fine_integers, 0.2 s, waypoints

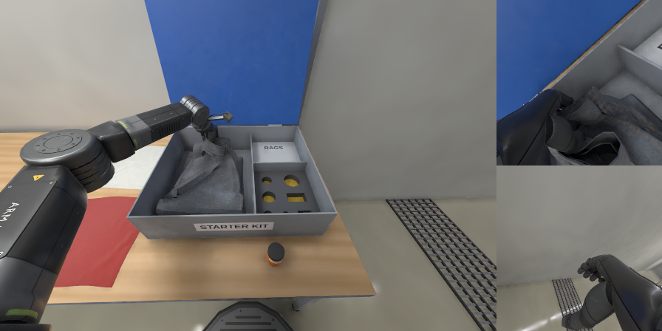R 399 -529 332, 24 -20 -95, 73 -61 31, 78, tips 15 0 124, 21 93 126, 4 93 125, -13 93 122, -27 92 108. L 694 147 87, -11 0 -99, -99 4 11, 13, tips 17 -39 120, 21 -66 124, 4 -67 124, -13 -67 122, -28 -69 109. Base. Head 0 38. Camera 128 -2 523, 72 0 -69, 0 -100 0
39916,-52862,33165,25878,12002,1926,7830,1457,-19,12445,2119,9329,12554,401,9293,12536,-1273,9333,12204,-2687,9223,10804,69411,14708,8742,21214,-22068,-1239,1264,1680,-3891,12037,2064,-6578,12437,401,-6730,12381,-1258,-6718,12184,-2758,-6866,10944,0,0,0,13,6646

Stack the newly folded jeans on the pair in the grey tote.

39931,-52864,33151,25881,12007,1918,7832,1464,-9,12448,2118,9347,12552,405,9312,12537,-1269,9352,12203,-2745,9504,10681,69496,14706,8831,21392,-22113,-1072,1334,1580,-3391,12237,2062,-6116,12400,407,-6536,12394,-1255,-6214,12175,-2758,-6366,10944,1,-18,-2,30,6638
